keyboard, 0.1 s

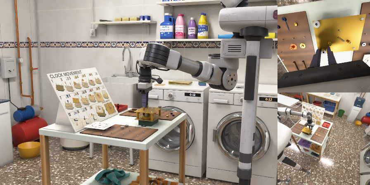R 33 324 1621, 0 100 0, -30 0 -95, 21. Base. Camera 403, 0 16 99, 100 0 0

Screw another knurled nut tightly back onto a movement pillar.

> q12
